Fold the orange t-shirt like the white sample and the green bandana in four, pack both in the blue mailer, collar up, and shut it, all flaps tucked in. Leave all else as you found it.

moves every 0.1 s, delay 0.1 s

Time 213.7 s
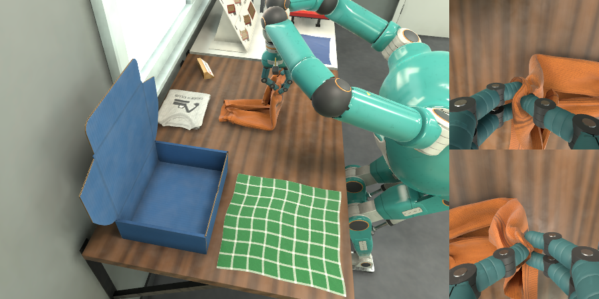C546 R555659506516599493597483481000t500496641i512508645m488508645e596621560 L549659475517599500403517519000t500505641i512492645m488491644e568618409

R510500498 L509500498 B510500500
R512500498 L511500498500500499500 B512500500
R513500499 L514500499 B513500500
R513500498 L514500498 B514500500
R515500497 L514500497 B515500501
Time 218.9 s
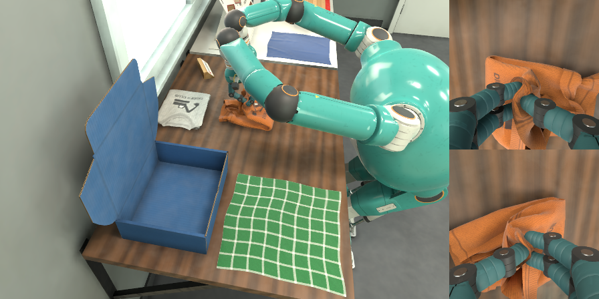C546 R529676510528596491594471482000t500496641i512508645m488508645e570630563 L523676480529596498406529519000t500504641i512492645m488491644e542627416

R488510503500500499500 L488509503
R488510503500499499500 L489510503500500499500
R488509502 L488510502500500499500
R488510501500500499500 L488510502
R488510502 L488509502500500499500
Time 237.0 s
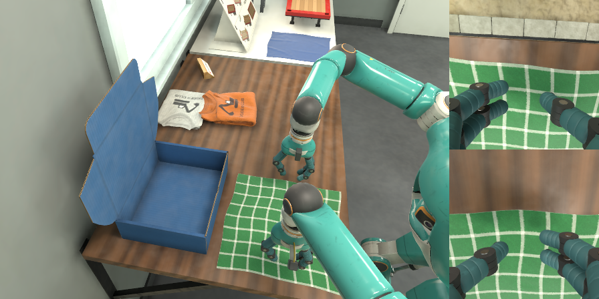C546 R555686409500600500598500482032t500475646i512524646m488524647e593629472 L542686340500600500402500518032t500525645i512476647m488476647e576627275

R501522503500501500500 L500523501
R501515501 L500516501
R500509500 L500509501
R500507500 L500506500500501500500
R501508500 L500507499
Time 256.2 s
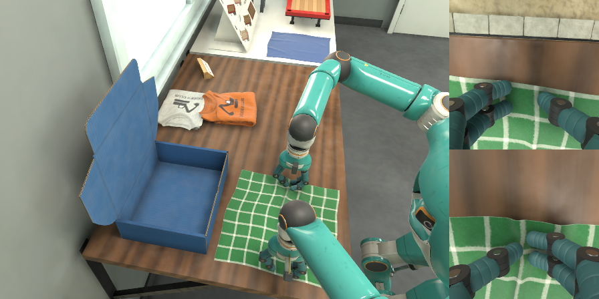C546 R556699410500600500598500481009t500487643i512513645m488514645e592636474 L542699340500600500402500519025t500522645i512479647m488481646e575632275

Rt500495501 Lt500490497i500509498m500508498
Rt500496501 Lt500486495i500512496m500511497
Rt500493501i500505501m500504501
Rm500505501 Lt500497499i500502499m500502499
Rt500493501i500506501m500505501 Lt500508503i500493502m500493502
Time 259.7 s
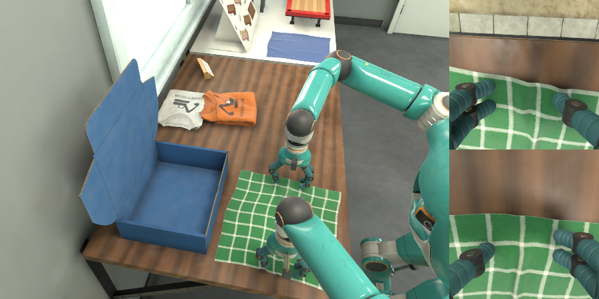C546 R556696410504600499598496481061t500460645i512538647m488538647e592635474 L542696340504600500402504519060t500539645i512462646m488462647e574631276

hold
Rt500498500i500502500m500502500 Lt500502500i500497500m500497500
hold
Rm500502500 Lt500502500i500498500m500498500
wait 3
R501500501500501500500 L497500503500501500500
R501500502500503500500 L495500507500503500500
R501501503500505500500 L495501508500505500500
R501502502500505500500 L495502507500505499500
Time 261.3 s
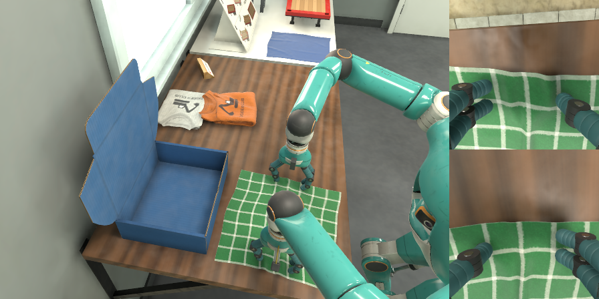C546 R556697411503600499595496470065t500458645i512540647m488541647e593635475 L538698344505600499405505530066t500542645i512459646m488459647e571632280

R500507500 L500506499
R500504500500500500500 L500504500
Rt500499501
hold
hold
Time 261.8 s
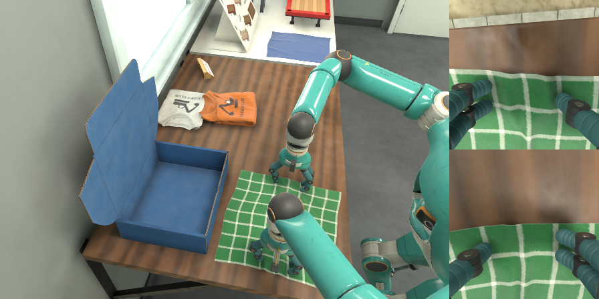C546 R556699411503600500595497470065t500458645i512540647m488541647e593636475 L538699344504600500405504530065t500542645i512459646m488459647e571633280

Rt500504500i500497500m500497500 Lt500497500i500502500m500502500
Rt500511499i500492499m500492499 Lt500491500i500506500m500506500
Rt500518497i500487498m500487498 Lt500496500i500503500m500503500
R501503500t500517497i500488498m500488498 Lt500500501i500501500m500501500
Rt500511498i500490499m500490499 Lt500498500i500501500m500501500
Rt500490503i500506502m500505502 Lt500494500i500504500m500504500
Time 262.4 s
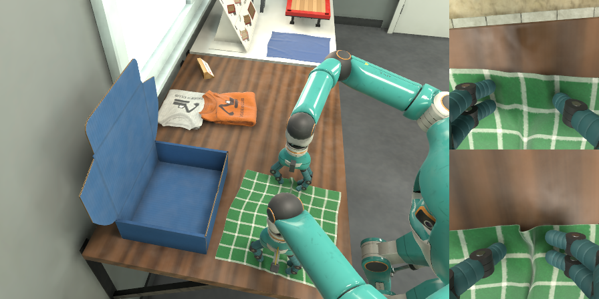C546 R556699411503600500595497470036t500475643i512528645m488528645e593636475 L538699344504600500405503530059t500539645i512463646m488463647e571633280

Rt500483503i500509502m500509502 Lt500489498i500508499m500508499
Rt500481503 Lt500486498i500509499m500509499
Rt500484502 Lt500502500i500498500m500498500
Rt500488501i500502500 Lt500508502
Lt500511502
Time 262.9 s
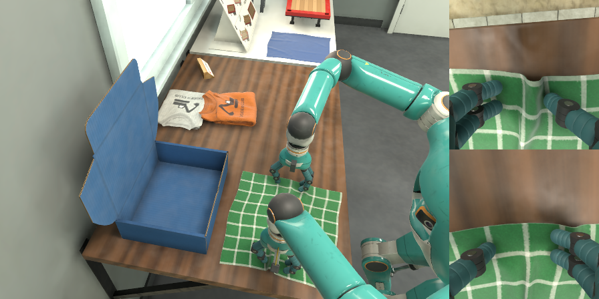C546 R557699411503600500595497470058t500460645i512535647m488535647e593636475 L538700344504600499405504530045t500530644i512468646m488468646e571633280

R499501500500500500500 L499501500500500500500t500510501
Rt500498501 Lt500509501
Rt500500501 Lt500508501
Rt500503501
Rt500504500
R500501500t500505500
Rt500506499 Lt500503500
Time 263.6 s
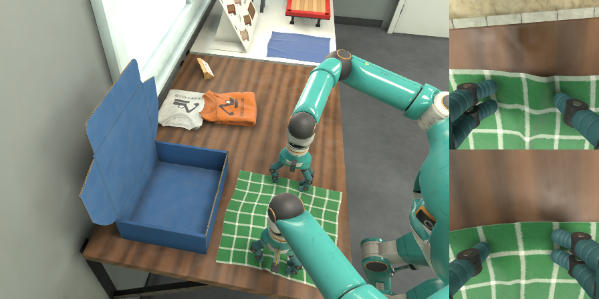C546 R556699411502600500595498470063t500456646i512536647m488536647e593636475 L538699344503600500405503530058t500540646i512464646m488464646e571633280

Rt500505499 Lt500502500
Rt500505499
Lt500501500
Rt500503500
Lt500500501
Rt500501500i500501500m500501500
R500501500t500499500i500502500m500502500 L500502500
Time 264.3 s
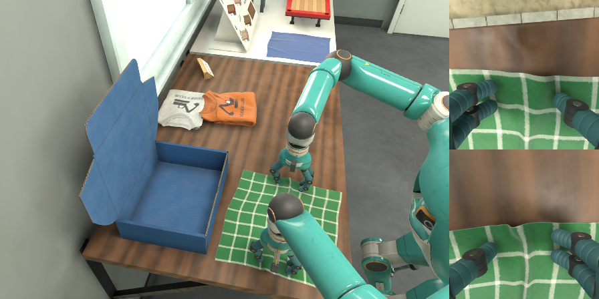C546 R556699411502600500595498470055t500464645i512536647m488536647e593636475 L538699344503600500405503530058t500539646i512464646m488464646e571633280

R500503501t500500501i500499500m500501500 L500504500i500501500m500501500
Ri500499500m500499500 Lt500497499i500502500m500502500
Ri500499500m500499500 Lt500490498i500508499m500508499
Rt500499500 Lt500482496i500513498m500513498
Rt500501500i500499500m500499500 L501504499499500498500t500479495i500514497m500514497
Rt500503500i500498500m500498500 L501503499t500480495i500515497m500515497
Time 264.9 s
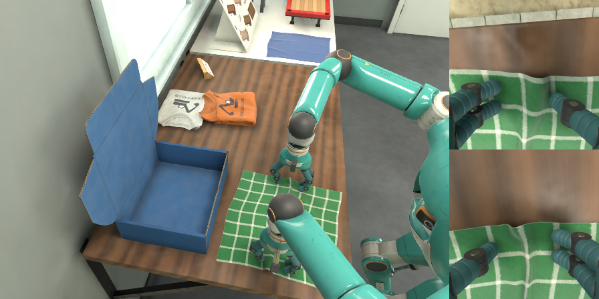C546 R556699411502600500595498470055t500464646i512536647m488536647e593636475 L538700344503600500405503530038t500528644i512473645m488473645e571633280

Rt500508498i500494499m500494499 Lt500491499i500509499m500509499
Rt500513497i500490498m500490498 Lt500499502i500504501m500504501
Rm500492499 Lt500503503
Rt500510499i500492499m500492499 Lt500504503i500498502m500498502
Rt500504500i500496500m500496500 Lt500509503i500493502m500493502
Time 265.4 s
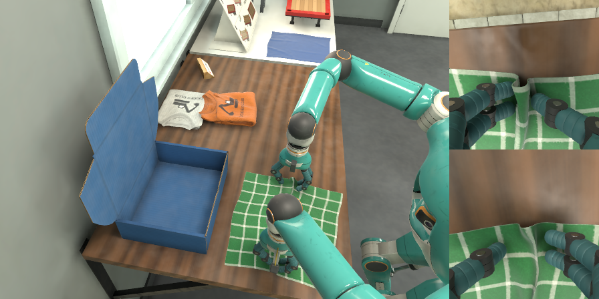C546 R556699411502600500595498470036t500475643i512528645m488528645e593636475 L538700344504600499405505530015t500516642i512484644m488484644e571633281

Rt500501501i500498501 Lt500514503i500488502m500488502
Rm500499501 Lt500515503i500487502m500487502
Rt500498502m500500501 Lt500515503i500488501m500488501
Lt500513502i500491500m500491500
Lt500513502i500495500m500496500
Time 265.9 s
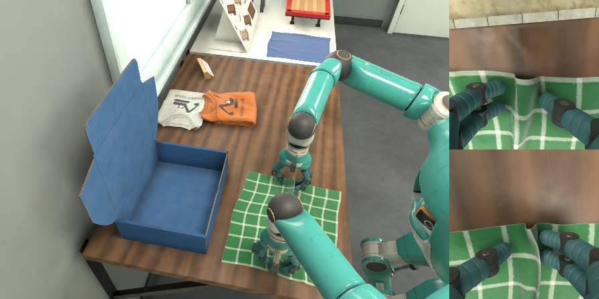C546 R557699411502600500595498470028t500479644i512524646m488524646e593636475 L538700344504600499405504530038t500526644i512471647m488471647e571633280

Lt500509502i500501500m500501500
Rt500497501i500501500 Lt500500501
Rt500494501i500503500m500503500 Lt500489498i500510498m500510498
Rt500491502i500505501m500505501 L499504500500500499500t500478494i500516496m500516496
Ri500505501 Lt500477493i500516496m500517496
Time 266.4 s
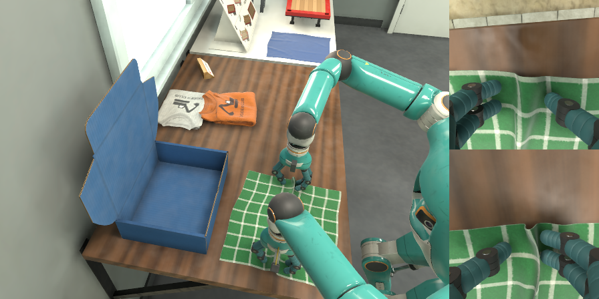C546 R557699411502600500595498470030t500478644i512525646m488525646e593636475 L538699344504600499405504530042t500529645i512470646m488470647e571633280

Rt500491501 Lt500509503i500496502m500496502
Rt500491501m500502500 L500500500t500518505i500489503m500489503
Rt500492501 Lt500518505m500487503
Rt500494501 Lt500513503
Rt500495501 Lt500511502i500498500m500498500
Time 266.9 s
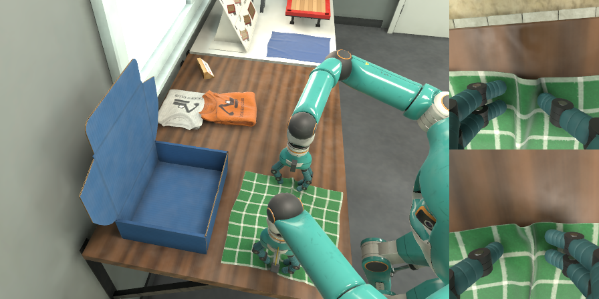C546 R557699411502600500595498470043t500469645i512529647m488530647e593636475 L538700344504600499405504530035t500524644i512472646m488472647e571633280

Ri500499500m500499500 Lt500508502i500501500m500501500
Rt500503500i500496499m500496499 Lt500500501m500502500
Rt500513497i500490497m500490497 Lt500492499i500506499m500507499
Rt500522494i500484496m500484496 Lt500498500i500503500m500503500
Rt500520494i500485496m500485496 Lt500491498i500508498m500508498
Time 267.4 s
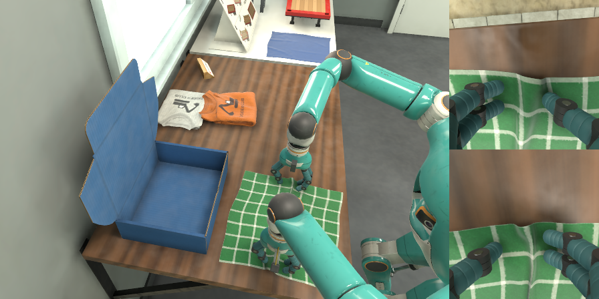C546 R556699411502600500595498470038t500471645i512526646m488526646e593636475 L538699344504600500405504530037t500527645i512472646m488473647e571633280

Rt500494503i500505502m500505502 Lt500500501i500500501m500501500
Lt500496500i500503500m500504500
Lt500506502i500498501m500497501
Rt500491502 Lt500506502
Rt500493502 Lt500507502
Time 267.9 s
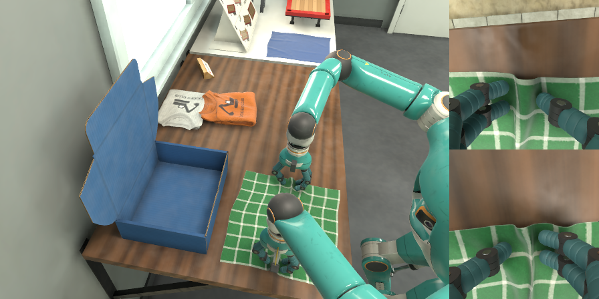C546 R557699411502600499595498470029t500478644i512524646m488524646e593636475 L538700344504600499405504530028t500522644i512477646m488478646e571633280

Rt500496501i500500501m500500501 Lt500505502i500500501m500501500
Rt500501500i500498500m500498500 Lt500500501i500502500m500503500
Rt500508498i500493498m500493498 Lt500494499i500506499m500507499
Rt500514496i500489497m500488497 Lt500489497i500510497m500510497
Lt500491498i500508498m500507498
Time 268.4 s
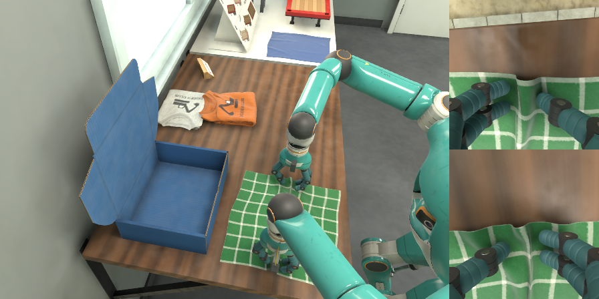C546 R556699411502600500595498470026t500479644i512521646m488522646e593636475 L538700344504600499405504530024t500520644i512479646m488480646e571633280

Rt500513496i500490497m500490497 Lt500493498i500507498m500506498
Rt500506499i500494499m500495499 Lt500499500i500502500m500502500
Rt500490505i500506503m500506503 Lt500500501m500501501
Rt500489505i500506503m500506503 L500502500t500502502i500499501m500499501
R500501500i500505503 Lt500498500i500503500m500503500
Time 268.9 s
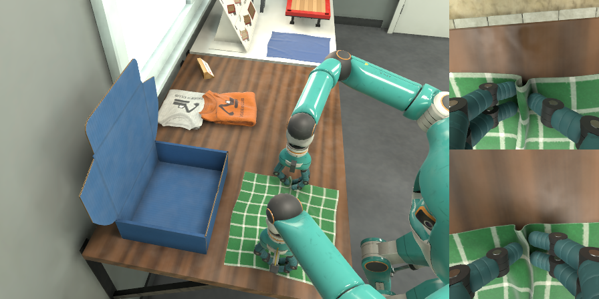C546 R556700411502600499595498470010t500487643i512515645m488515645e593636475 L538700344505600499405505530009t500512642i512486644m488486645e571633280

Rt500494502i500502501m500502501 Lt500496499i500505499m500505499
Rt500496502 Lt500493498i500507498m500506498
Rt500506499i500495499m500495499 Lt500490496i500509497m500509497
Rt500514495i500489496m500488496 Lt500493498i500506499m500506499
Rt500519491i500484494m500484494 Lt500498500i500502500m500502500
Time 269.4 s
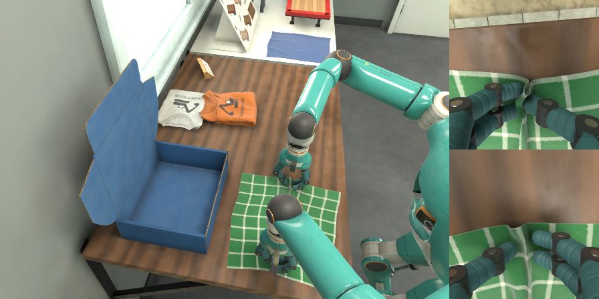C546 R556699411502600499595498470012t500486644i512515646m488516646e593636475 L538700344505600499405505530000t500506641i512491643m488492643e571633281

R500502500t500513494i500489496m500489496 Lt500501501i500500501m500500501
Rt500503500i500496500m500496500 Lt500503502i500499501m500498501
Rt500501501i500498501m500499501 Lt500503502i500498501
Rt500500502i500499501 Lt500507504i500495503m500495503
Rt500505499i500495499m500496499 Lt500504502i500497502m500498502
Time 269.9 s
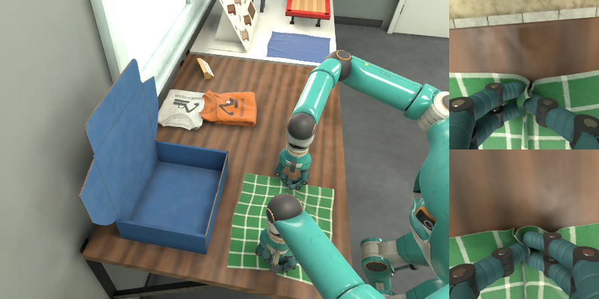C546 R557700411502600500595498470000t500495641i512507644m488508644e593636475 L538700344505600499405505530000t500507642i512491644m488491644e571633281

R500502500t500504499i500497499 L500503500t500497499i500503499m500503499
Rt500501500i500498500m500498500 Lt500490496i500509497m500509497
Rt500499501i500499501m500499501 Lt500492497i500507498m500507498
Rt500500501i500499500m500499500 Lt500491496i500507497m500508497
Rt500505499i500496499m500496499 Lt500486493i500511495m500511495
Rt500509496i500493497m500493497 Lt500482490i500514494m500515493
Rt500518489i500485493m500485493 L499504499t500477485i500519491m500519490
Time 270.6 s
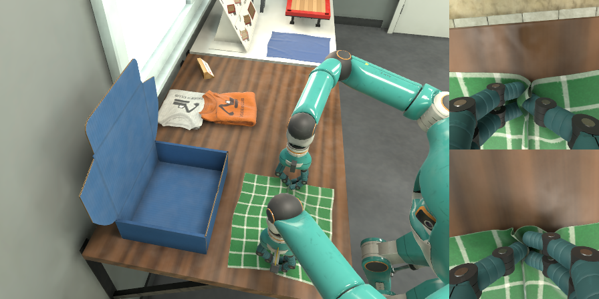C546 R557699411502600499595498470000t500495643i512507645m488507645e593636475 L538700344504600499405504530000t500505642i512493644m488493644e571633281

R500504500t500525483i500478489m500478489 Lt500476484i500520490m500521489
Ri500478488m500478488
R499503501t500525483i500479489 Lt500476484
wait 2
L499503499
R500501501 L499501499
R499498501500499500500 L499498500500499500500
R499492501 L500492500500498501500
R499486501500498500500 L500486500500498501500
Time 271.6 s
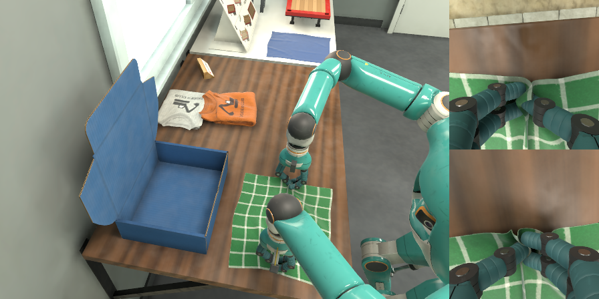C546 R556699411502600499595497470000t500496642i512505644m488505644e593636475 L538700344505600499405505530000t500505642i512494644m488493644e571633281

R499482501500497500500 L500481500500498501500
R498480501500497500500 L500480501500497502500
R496479501500497500500 L499479502500496502500
R495479502500496500500 L499479502500496501500
R493480504500496501500 L498480502500496500500
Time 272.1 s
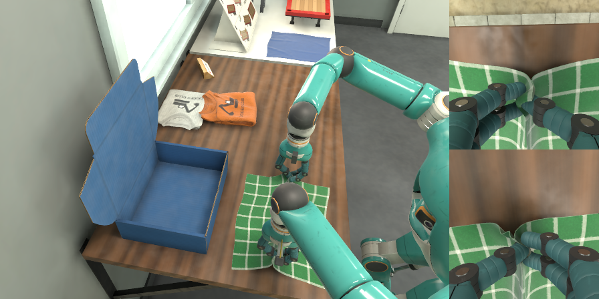C546 R555690411502600499597498475000t500496642i512505644m488505644e593632475 L538690345502600500403502525000t500505642i512494644m488493644e572629280

R491480504500496501500e502489498 L497480503500496500500
R489480505500496500500e500489495 L496480504500497500500
R487481506500496500500 L496481504500497500500
R485482506500496501500 L496482504500496501500
R484484506500496501500 L496484504500496501500
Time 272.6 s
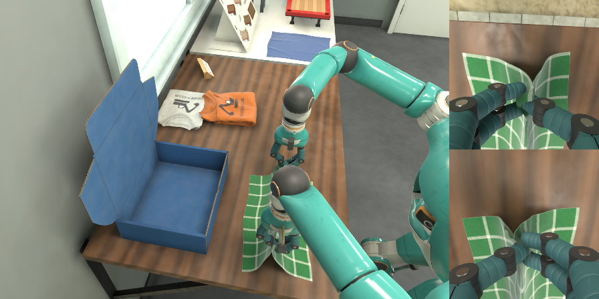C546 R550679414502600499598498482000t500496642i512505644m488505644e594627473 L536679347501600500402501518000t500505642i512494644m488493644e572625282

R484485505501496501500 L496484504500496500500
R484486504501496500500 L497486503500495500500
R484488504500495500500 L497487503500494500500
R483489503500493501500 L498489503500493500500
R483489502500492501500 L498490503500492500500
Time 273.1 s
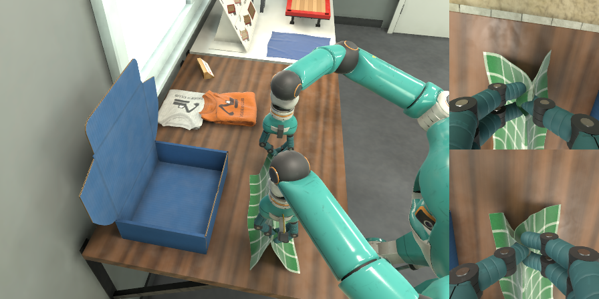C546 R542671417501600500600499490000t500496642i512505644m488505644e592625469 L535671348501600500400501509000t500505642i512494644m488493644e572622285

R482489502500492500500 L498489503500492501500e501492505
R481490502500492500500 L498490502500492500500e501491505
R480492501500492501500 L499491502500492500500
R479492500500491501500 L498491502500492500500
R478492500500491500500 L498492502500492500500
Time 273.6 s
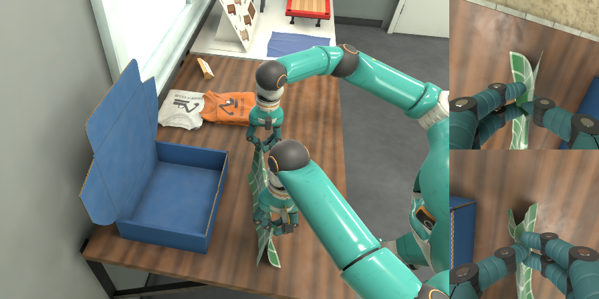C546 R531665418501600499600499505000t500496642i512505644m488505644e589624461 L534666350501600500400501494000t500505642i512494644m488493644e572619288

R477492500500492500500 L499493502500492500500
R477494500501492501500 L499494502500492500500
R480496500501493501500 L499495502500493500500
R483497499500495501500 L499497502500494500500
R488498500500496501500 L500498501500496500500
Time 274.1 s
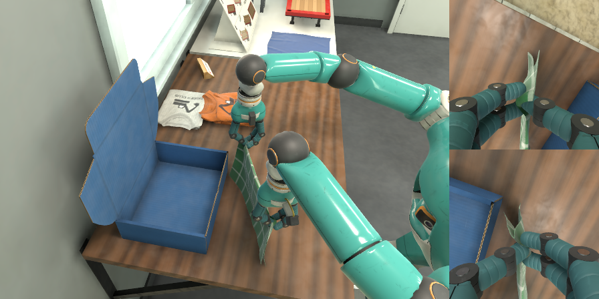C546 R520662418501600500598499521000t500496642i512504644m488505644e585624446 L533662351501600500402501480000t500504642i512494644m488493644e572617290

R492499500 L500499500500497500500
R496499500500499500500
hold
R500500500
hold
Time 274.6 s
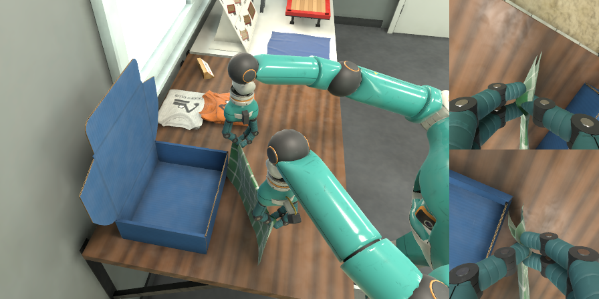C546 R516661418501600499597499525000t500496642i512504644m488505644e584624439 L533661351501600500403501475000t500504642i512494644m488493644e572617290

hold
hold
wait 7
R501501500 L502501501
R502502501500499501500 L504502501500499501500
R504503501 L507503502499499502500
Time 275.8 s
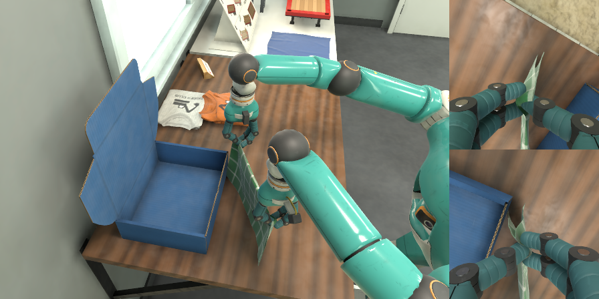C546 R516661418500600500597500525000t500496642i512504644m488505644e584624440 L533662351500600500403500475000t500504642i512494644m488493644e572617290

R506504502499498502500 L510504503499499502500
R507506503499498503500e506499528 L514506504499498502500
R509508504499498503500 L516507505499498503500
R511509504499497503500 L517508506499498504500
R512509504498497504500 L517509505499497504500
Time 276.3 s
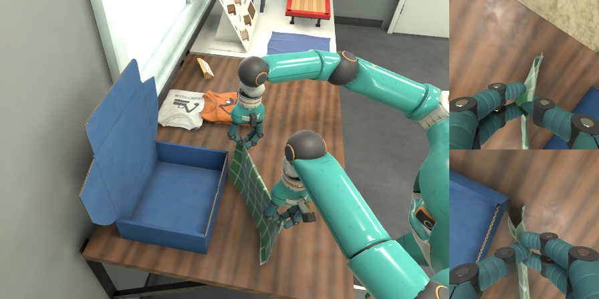C546 R520665419496600499596505528000t500496642i512504644m488505644e586624452 L540665353495600498404495472000t500504642i512494644m488493644e573617288

R513510504498498504500 L517510505499497504500
R513511505498498504500 L517510505499498504500
R513511505498499504500 L516511505499499504500
R513512505498500505500 L515512505499500504500
R514513505498500505500 L516513505498500505500
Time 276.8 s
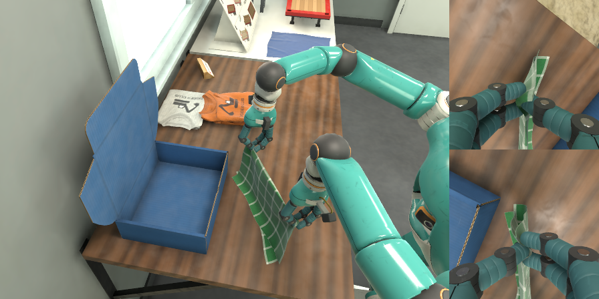C546 R527670421487599495594514531000t500496642i512504644m488505644e591627468 L548670356487599496406486469000t500504642i512494644m488493644e573616287

R515513505498500505500 L516514505498500505500
R515513505498500505500 L515514505498500505500e499497505
R515514505498500505500 L514514504498500505500e499496506
R516514505498499505500 L514513504499500505500
R516514505498499505500 L515514505499500505500
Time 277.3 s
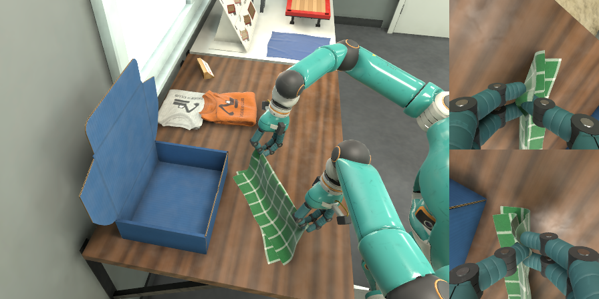C546 R535678424477597492592524530000t500496642i512504644m488505644e598630481 L556678359477597492408476470000t500504642i512494644m488493644e573615289

R516514505498500505500 L515514505498500505500
R515514506498500505500 L515514505498500505500
R515514506498500505500 L515514504498500505500
R515514505498500505500e516503516 L515514504498500505500
R515514505498500505500e515501513 L515514505499500505500
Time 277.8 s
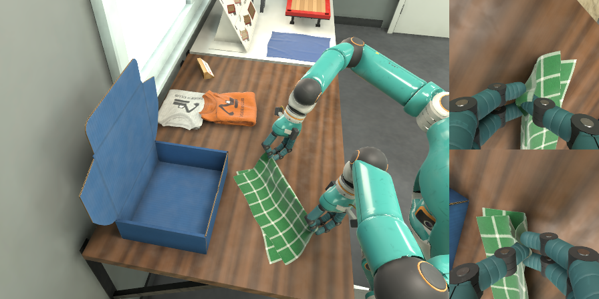C546 R543685426467594489589534530000t500496642i512504644m488505644e606634491 L564685361468594489411466471000t500504642i512494644m488493644e570616296

R515514505498500504500 L515514505499500505500
R515513505498500505500 L515514504498500505500
R515513506498500505500 L515514504498500505500
R515513506498500505500 L516513505498500505500
R515512506499500505500 L516512505498500505500
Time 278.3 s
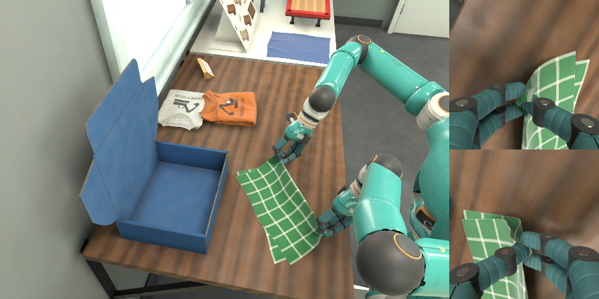C546 R551692429459590486585544528000t500497642i512505644m488505644e615636499 L572693364459590486415456472000t500504642i512494644m488493644e567617307

R516511506499500505500 L516510505499500505500
R516509505498500504500 L516509505499500504500e499500528
R514507504498500503500 L515507504499500503500
R511505504499500503500 L512505503499500503500
R508503503 L508503502499500502500
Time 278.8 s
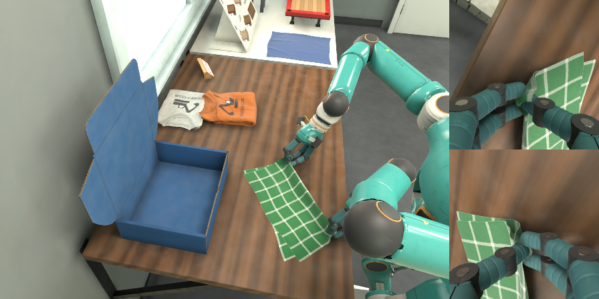C546 R559697432452586483582551527000t500497642i512505644m488505644e624637504 L580697367451586484418449473000t500504642i512494644m488493644e566618322

R505502502500500501500 L505502501
R502501501
L501501500
hold
hold
hold
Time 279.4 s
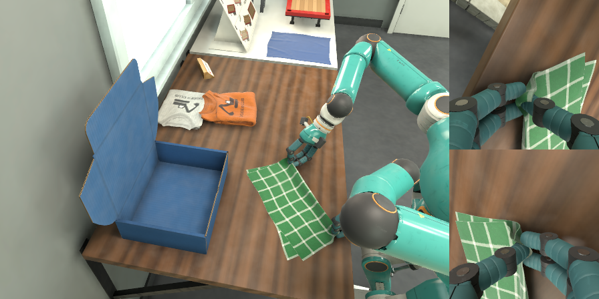C546 R560698432450585483581552527000t500497642i512505644m488505644e626638506 L582698367450585484419448473000t500504642i512494644m488493644e566619326

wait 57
Rt500520487i500483491m500483491
Rt500508496i500494497m500493497
Rt500492502i500506501m500506501
Rt500491503i500506502m500506502
R499499500t500484504i500513502m500512502
R498498499t500492503i500506502m500506502
R497498499t500491501i500509501m500508501
R497498499t500499500i500501500m500501500
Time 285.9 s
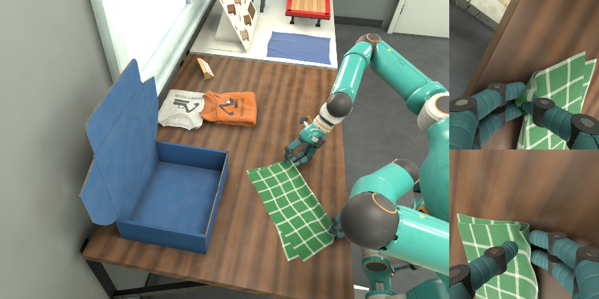C546 R560697432450585483581552527014t500484646i512515647m488515647e626637506 L582698367450585483419448473000t500504642i512494644m488493644e566619326

R497498499t500494499i500506499m500506499
R498498499
R498499499i500505500m500505500
Rt500499500
R502500501t500499500
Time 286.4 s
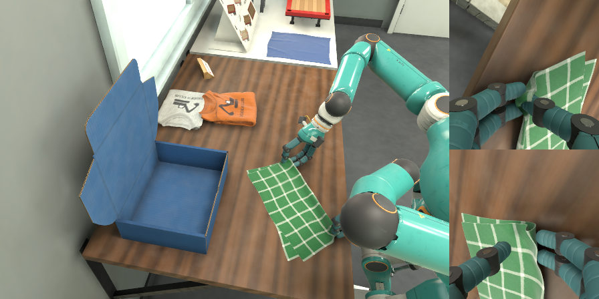C546 R559696432450585483581552527026t500477645i512521646m488521646e625637505 L582698367450585484419448473000t500504642i512494644m488493644e566619326

R505499502t500499500i500502500m500502500
R509498503
R512497504t500498500i500502500m500502500
R510494503499501499500t500498500i500502500m500502500
R506490502499502497500t500498500
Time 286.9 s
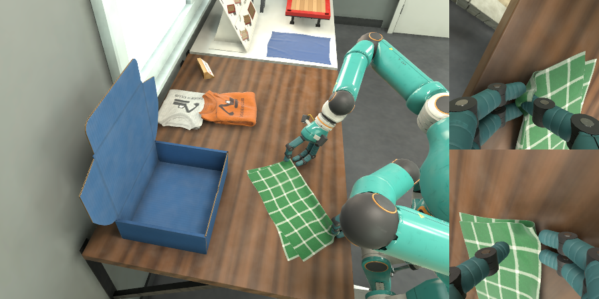C546 R562696433450585483581552527030t500476645i512523647m488523647e628636506 L582698367450585484419448473000t500504642i512494644m488493644e566619326

R502483501499504494500t500497500i500502500m500503500
R500477501499507492500t500498500m500502500
R499475500499508491500t500497500i500503500m500503500
R499478499498508490500
R498484498497509491500
